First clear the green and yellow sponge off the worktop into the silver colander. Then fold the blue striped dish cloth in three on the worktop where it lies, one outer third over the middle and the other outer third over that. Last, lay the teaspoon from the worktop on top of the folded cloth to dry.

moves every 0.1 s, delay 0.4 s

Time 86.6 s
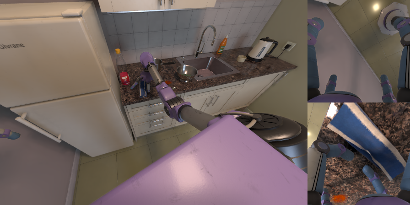C548 R488649425500600500490500600036t500472663i646500658m500528663r354500658 L359579273500600500587500550196t500610679i610500679m500390679r390500679

R487500497500497500500
R488500497500497500500
R487500497500497500500
R487500497500497500500
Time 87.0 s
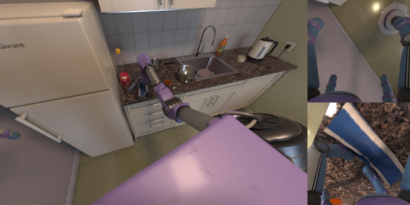C548 R483650424500600500486500599036t500472663i646500658m500528663r354500658 L359579273500600500587500550196t500610679i610500679m500390679r390500679

R489500498500497500500
R493500499
hold
hold
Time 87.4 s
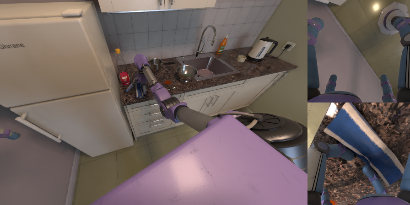C548 R477650423500600499481501598036t500472663i646500658m500528663r354500658 L359579273500600500587500550196t500610679i610500679m500390679r390500679

hold
R507495501t500506500m500495500
R515488503
R519479504t500505500m500495500
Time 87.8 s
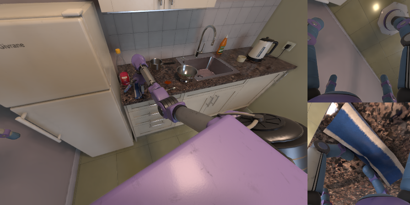C548 R474650422500600499479501598036t500472663i646500658m500528663r354500658 L359579273500600500587500550196t500610679i610500679m500390679r390500679

R522474504500500500500t500501499m500499499
R530476503501499500500t500506496i497500503m500491494r503500503
R539484501501498500500t500502500i500500499m500497500r499500500
R548494499502497500500t500503498i499500501m500495497r502500502
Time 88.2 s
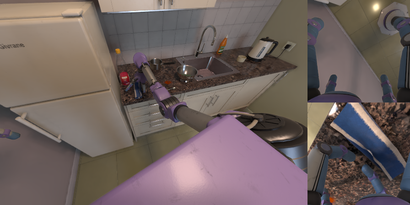C548 R478646423500600500479500598027t500477663i646500658m500524663r354500658 L359579273500600500587500550196t500610679i610500679m500390679r390500679

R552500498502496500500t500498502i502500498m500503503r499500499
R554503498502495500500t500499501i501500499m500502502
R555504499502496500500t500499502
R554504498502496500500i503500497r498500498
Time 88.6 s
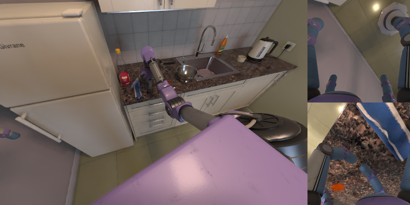C548 R492637424500600502477498597018t500481662i644500659m500518661r355500658 L359579273500600500587500550196t500610679i610500679m500390679r390500679

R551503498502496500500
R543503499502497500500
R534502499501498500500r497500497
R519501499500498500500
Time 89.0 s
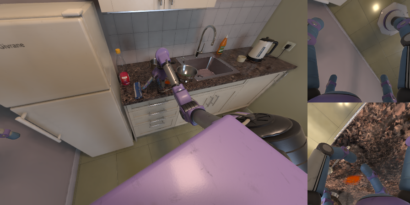C548 R516639423499600506471494595020t500480663i642500661m500520663r356500659 L359579273500600500587500550196t500610679i610500679m500390679r390500679

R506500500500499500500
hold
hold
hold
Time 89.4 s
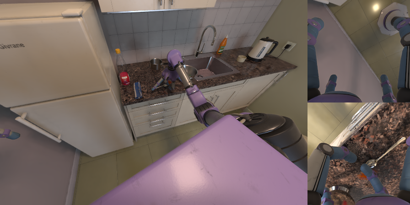C548 R533639423499600509466491594020t500480663i644500660m500520663r356500660 L359579273500600500587500550196t500610679i610500679m500390679r390500679

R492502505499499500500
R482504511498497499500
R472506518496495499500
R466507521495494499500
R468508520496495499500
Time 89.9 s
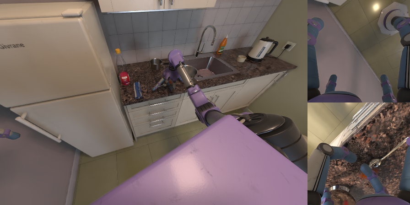C548 R533640423499600509466491594020t500480663i644500660m500520663r356500660 L359579273500600500587500550196t500610679i610500679m500390679r390500679

R474509516497496499500
R484511510499497499500
R492513505
R497514502
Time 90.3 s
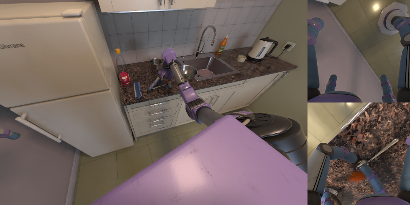C548 R523642429499600503460497591020t500480663i644500659m500520663r356500660 L359579273500600500587500550196t500610679i610500679m500390679r390500679

R499513501
R500509500
hold
hold
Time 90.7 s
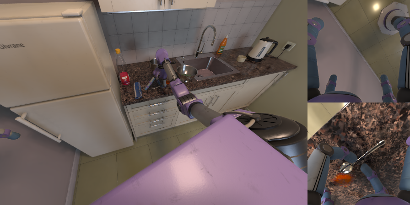C548 R515647434500600499456501590020t500480663i644500659m500520663r356500660 L359579273500600500587500550196t500610679i610500679m500390679r390500679

hold
Rt500505500i502500498m500495500r498500498
hold
Rt500505500m500495500
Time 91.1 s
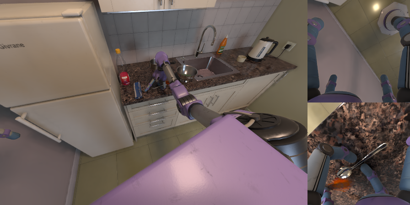C548 R514650434500600500456500590020t500480663i644500659m500520663r356500660 L359579273500600500587500550196t500610679i610500679m500390679r390500679

Rt500505500m500495500
Rt500505500m500495500
Rt500505500m500495500
Rt500501499m500499499
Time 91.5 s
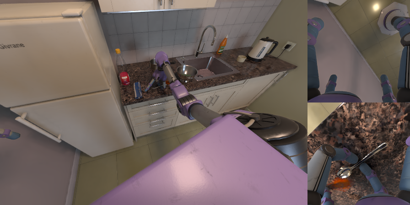C548 R514650434500600500456500590012t500485663i643500660m500516663r357500660 L359579273500600500587500550196t500610679i610500679m500390679r390500679

R500501500t500502497i502500498m500496496r498500498
Rt500504496i498500501m500493494r501500501
R500501500t500505496i494500505m500492494r506500505
R500501500t500504497i493500505r508500506
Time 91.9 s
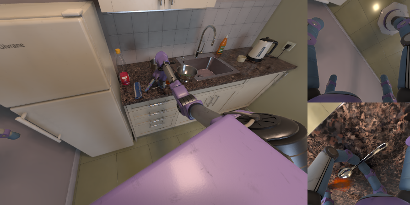C548 R514650434500600500456500590003t500490664i643500660m500512664r357500661 L359579273500600500587500550196t500610679i610500679m500390679r390500679

R500502500t500504497i493500505r509500506
Ri493500505r508500506
Rr508500506
R501502500
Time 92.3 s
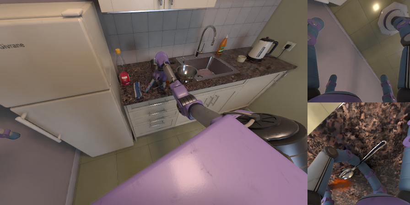C548 R514651434500600500456500590001t500490662i638500665m500511662r361500663 L359579273500600500587500550196t500610679i610500679m500390679r390500679

hold
Ri495500503r507500505
hold
hold
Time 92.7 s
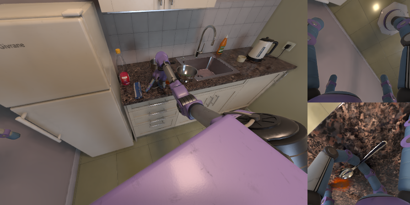C548 R514650434500600500456500590001t500490662i634500667m500511662r363500666 L359579273500600500587500550196t500610679i610500679m500390679r390500679

R501497500
R500492499
R498486499
R495481498
R490477498500499499500
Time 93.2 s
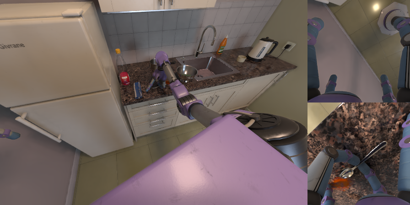C548 R514650434499600500456500590001t500490662i632500669m500511662r364500666 L359579273500600500587500550196t500610679i610500679m500390679r390500679

R486477497500498500500
R484483496500492500500
R483491495499486500500
R480497495499483500500
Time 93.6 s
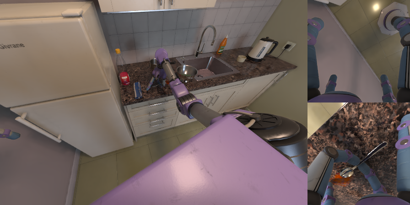C548 R513644434500600500456500590001t500490662i624500674m500511662r370500671 L359579273500600500587500550196t500610679i610500679m500390679r390500679

R478499495500482500500
R477501494500482500500
R477502494500482499500
R477502494500482500500
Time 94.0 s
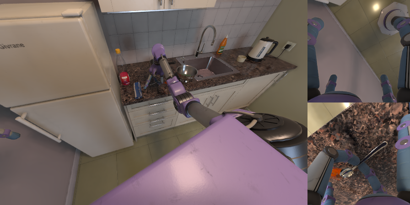C548 R507637432500600500446500584001t500490662i623500674m500511662r370500671 L359579273500600500587500550196t500610679i610500679m500390679r390500679

R477501494500482500500
R477501495500482500500
R477501494500482500500
R478501494500482500500
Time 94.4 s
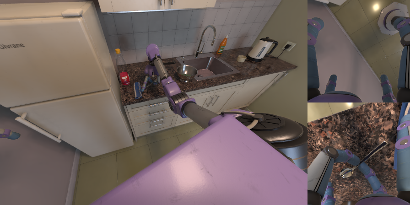C548 R497637430500600500425500566001t500490662i623500675m500511662r370500671 L359579273500600500587500550196t500610679i610500679m500390679r390500679

R477501494500482500500
R477501495500482500500
R477502494500482500500
R478501494500482500500
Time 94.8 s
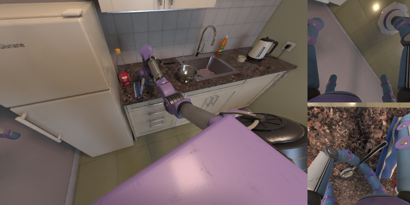C548 R487638427501600500410501543001t500490662i623500675m500511662r370500671 L359579273500600500587500550196t500610679i610500679m500390679r390500679

R478501494500482500500
R477501494500482501500
R478501495500483501500
R482501496500486500500
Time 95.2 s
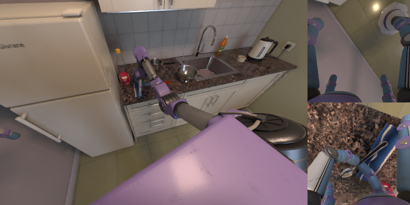C548 R477638425501600500401501517001t500490662i623500675m500511662r370500671 L359579273500600500587500550196t500610679i610500679m500390679r390500679

R486501497501489500500
R493501498501494500500
hold
R500500500
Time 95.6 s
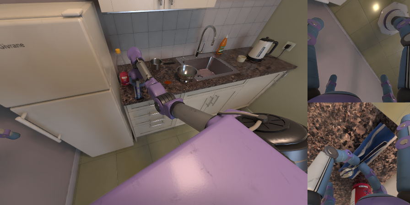C548 R468639422500600499401500490001t500490662i623500675m500511662r370500671 L359579273500600500587500550196t500610679i610500679m500390679r390500679

hold
hold
R500506499
R500512498499501501500
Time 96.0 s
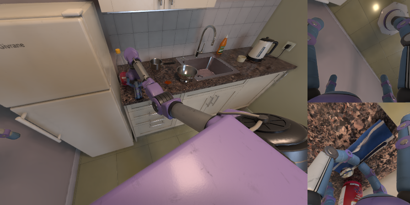C548 R464639421501600500402501480001t500490662i623500675m500511662r370500671 L359579273500600500587500550196t500610679i610500679m500390679r390500679

R500514499
R501512500
R500511499
R500509500
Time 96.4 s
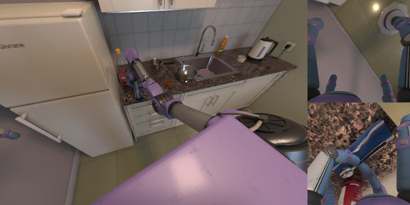C548 R464640421501600500402501480001t500490662i623500675m500511662r370500671 L359579273500600500587500550196t500610679i610500679m500390679r390500679

R500506500
R500502500
hold
hold
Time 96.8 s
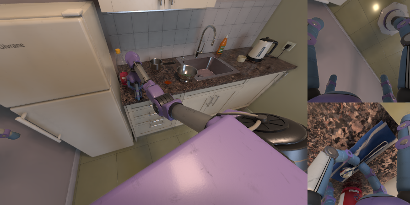C548 R464646421500600499402500481001t500490662i623500675m500511662r370500671 L359579273500600500587500550196t500610679i610500679m500390679r390500679

hold
hold
hold
Rt500502498i510500494m500496497r498500498
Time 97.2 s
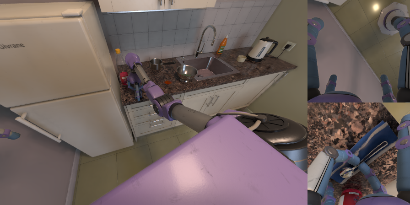C548 R464647421500600499402500481001t500490662i623500675m500511662r370500671 L359579273500600500587500550196t500610679i610500679m500390679r390500679

Rt500496500i517500488m500502499r493500494
Rt500491501i520500485m500508501r487500490
Rt500491501i516500487m500509501r486500489
Rr490500492
Rt500498500i505500496m500503501
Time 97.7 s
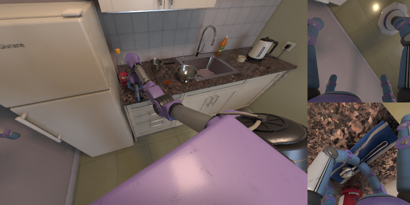C548 R464647421500600499402500481001t500490662i623500674m500511662r370500671 L359579273500600500587500550196t500610679i610500679m500390679r390500679

Ri505500496
Ri504500496
hold
Ri503500497
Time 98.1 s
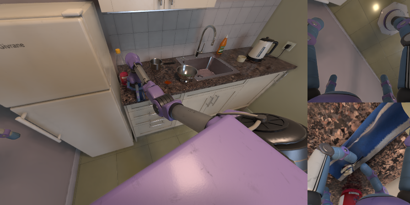C548 R464647421500600499402500481019t500480663i641500662m500519663r356500659 L359579273500600500587500550196t500610679i610500679m500390679r390500679

Ri503500497
hold
hold
R500491500
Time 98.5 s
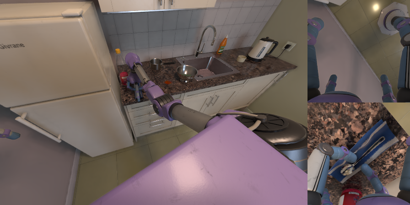C548 R464647421500600499402500481021t500480663i643500660m500520663r354500658 L359579273500600500587500550196t500610679i610500679m500390679r390500679

R500481500i503500497
R501475500
R502474499501500500500
R505471499505500502500i503500497
R507470497509500504500
R511466496512500506500i503500497
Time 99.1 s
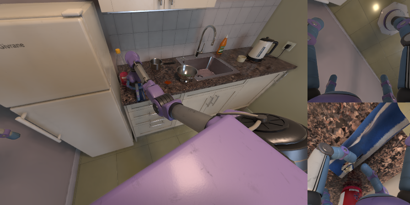C548 R464643421500600500402500481021t500480663i642500661m500520663r354500658 L359579273500600500587500550196t500610679i610500679m500390679r390500679

R514462495514500508500i503500497
R515462495514500508500i503500497
R515466495513500507500i503500497
R511474497510500506500i505500496
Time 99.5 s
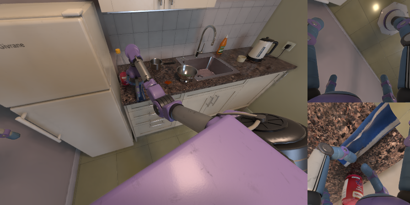C548 R466631420497600507402498481021t500480663i640500663m500520663r354500658 L359579273500600500587500550196t500610679i610500679m500390679r390500679

R508482498507500504500
R504491499
R501497500501500500500i505500496
Ri504500496
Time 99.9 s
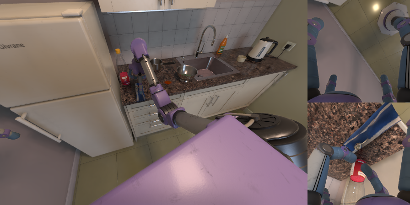C548 R471615419485595528403491479021t500480663i637500665m500520663r354500658 L359579273500600500587500550196t500610679i610500679m500390679r390500679

hold
Ri504500496
Ri503500497
hold
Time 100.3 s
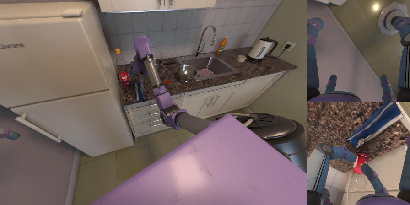C548 R473609418482592535403489479021t500480663i643500661m500520663r354500658 L359579273500600500587500550196t500610679i610500679m500390679r390500679

hold
Ri503500497
hold
Ri503500497
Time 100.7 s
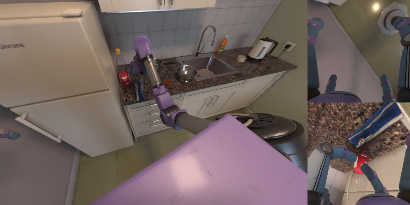C548 R473610419482592534403489479021t500480663i642500661m500520663r354500658 L359579273500600500587500550196t500610679i610500679m500390679r390500679

Ri503500497
Ri503500497
Ri506500494
hold
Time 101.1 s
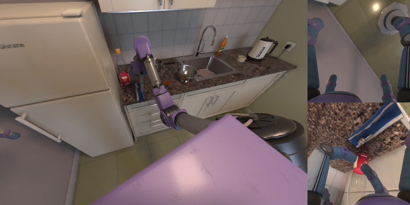C548 R473610419482592534403489479021t500480663i641500662m500520663r354500658 L359579273500600500587500550196t500610679i610500679m500390679r390500679

done
